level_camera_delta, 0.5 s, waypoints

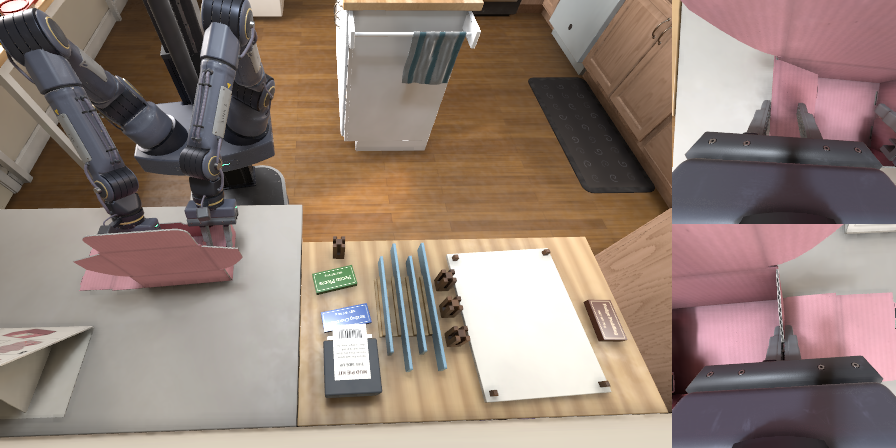R -489 814 363, 5 86 -51, -99 0 -10, 2. L -286 761 393, 0 90 -43, -100 -4 -9, 38. Base. Camera 839, 1 86 51, 100 -2 0

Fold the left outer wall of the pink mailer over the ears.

R500508500498500501498 L499535492501500497497 B500500500
